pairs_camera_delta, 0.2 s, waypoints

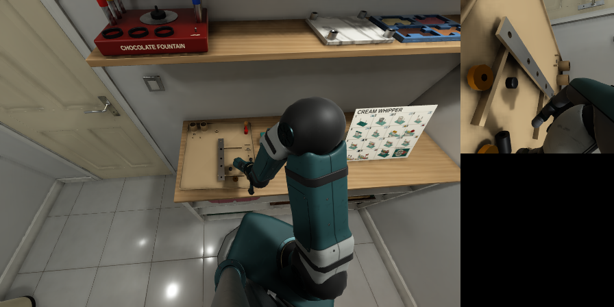R 74 54 816, 32 -2 95, -85 -44 28, 20, tips 15 22 124, 15 71 126, 7 44 74. Base. Head 26 58. Camera 782, 0 -53 -85

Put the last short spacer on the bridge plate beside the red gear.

position x=+0 y=+0 z=+4 rotation rx=+0.0 ry=+0.2 rz=+0.2 grip=+1 thumb thumb_x=+0 thumb_y=+0 thumb_z=+0 index index_x=+0 index_y=+0 index_z=+0 middle middle_x=+0 middle_y=+0 middle_z=-1 | base forward=+0 left=+0 turn_left=+0.0 | head pan=-0.1 tilt=+0.0
